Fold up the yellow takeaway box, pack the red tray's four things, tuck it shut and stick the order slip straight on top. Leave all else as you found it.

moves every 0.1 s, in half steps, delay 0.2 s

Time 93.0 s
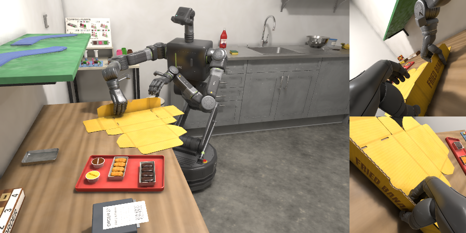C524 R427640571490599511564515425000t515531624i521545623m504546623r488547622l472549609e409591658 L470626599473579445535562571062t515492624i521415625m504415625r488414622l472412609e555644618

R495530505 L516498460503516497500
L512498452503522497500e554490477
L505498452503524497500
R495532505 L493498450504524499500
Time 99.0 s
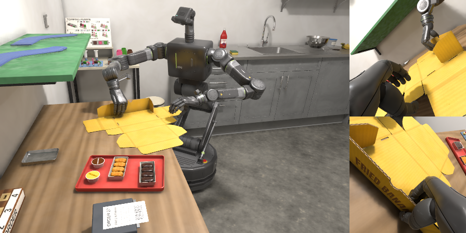C524 R427641571490599511564515425000t515530624i521544623m504546623r488547622l472549609e410591658 L502641562441577474570564531047t515484624i521422625m504422625r488421622l472420610e619615608

L465502483500500500500
hold
hold
L498480498
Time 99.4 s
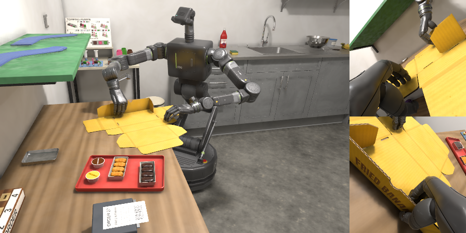C524 R427641571490599511564515425000t515530624i521544623m504545623r488547622l472549609e410591658 L495645558441577475570564531047t515484624i521422625m504422625r488422622l472420610e612617605

L495462497
L493450497502500498500
L491452498503502493500
L487452495502502491500
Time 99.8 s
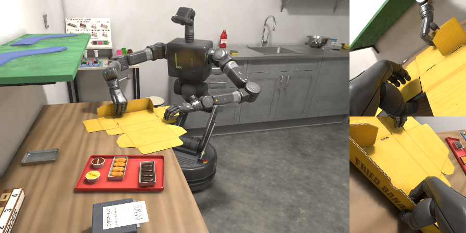C524 R427641571490599511564515425000t515530624i521544623m504545623r488547622l472549609e410591658 L495641558441577474570564531047t515484624i521422625m504422625r488422622l472420610e613614603

L482454492504502491500
L475458489504500491500
L472462486504500489500
L465468483504502489500
